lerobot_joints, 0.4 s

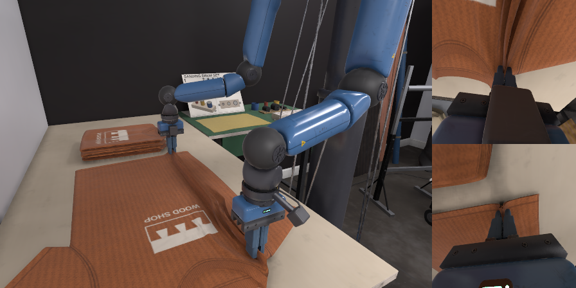R joints 18 3 79 0 -82 -108, 430 -331 830, 1 0 -100, -100 1 -1, 7. L joints 9 1 82 0 -82 -99, 430 271 831, 1 0 -100, -100 0 -1, 6. Torso joints 830. Base. Camera 681 601 1214, -41 -84 -35, -90 44 0
{"right_j1.pos": 18.4, "right_j2.pos": 3.1, "right_j3.pos": 79.0, "right_j4.pos": 0.2, "right_j5.pos": -81.8, "right_j6.pos": -108.1, "right_grip.pos": 7, "left_j1.pos": 9.2, "left_j2.pos": 0.6, "left_j3.pos": 82.1, "left_j4.pos": 0.2, "left_j5.pos": -81.9, "left_j6.pos": -99.0, "left_grip.pos": 7, "t1.pos": 830.0, "forward.pos": 0.0, "left.pos": 0.0, "turn_left.pos": 0.0}

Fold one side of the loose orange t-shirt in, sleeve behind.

{"right_j1.pos": 18.2, "right_j2.pos": 2.4, "right_j3.pos": 85.2, "right_j4.pos": 0.5, "right_j5.pos": -85.7, "right_j6.pos": -107.9, "right_grip.pos": 7, "left_j1.pos": 9.0, "left_j2.pos": -0.2, "left_j3.pos": 88.1, "left_j4.pos": 0.3, "left_j5.pos": -85.4, "left_j6.pos": -98.8, "left_grip.pos": 7, "t1.pos": 830.2, "forward.pos": -0.1, "left.pos": -0.2, "turn_left.pos": 0.0}
